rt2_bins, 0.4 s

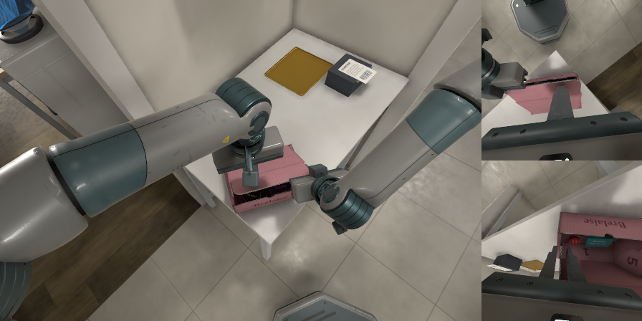R 613 -99 902, 65 -9 -75, 18 98 3, 22. L 596 52 1007, 0 0 -100, 13 99 0, 0. Base. Camera 370 113 1539, 47 -9 -88, -37 -92 -10

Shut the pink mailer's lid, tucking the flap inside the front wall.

0 114 129 145 128 128 128 211 128 128 128 128 128 128 255 128 128 128
